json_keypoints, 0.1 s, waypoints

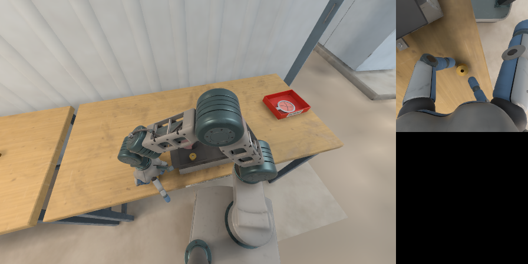R 185 396 36, 0 0 -100, -70 71 0, 50, tips 0 -34 157, 124 0 138, 0 35 158, -124 0 138. Base. Head 7 55. Camera 11 173 685, 56 7 -82, 13 -99 0
{"arm": {"points": [184.4, 396.2, 155.6, 209.2, 371.2, 35.7, 160.0, 420.8, 35.5], "thumb": [0.0, -34.1, 157.2], "index": [123.8, 0.0, 138.4], "middle": [0.0, 34.8, 157.7], "ring": [-124.0, 0.0, 138.0]}, "base": [0.0, 0.0, 0.000], "head": [0.131, 0.966]}

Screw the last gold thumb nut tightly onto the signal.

{"arm": {"points": [184.6, 394.7, 146.4, 208.8, 370.3, 26.4, 160.6, 420.1, 26.5], "thumb": [0.0, -34.7, 156.9], "index": [123.9, 0.0, 138.0], "middle": [0.0, 34.7, 157.8], "ring": [-124.1, 0.0, 137.7]}, "base": [0.1, 0.0, -0.001], "head": [0.129, 0.965]}
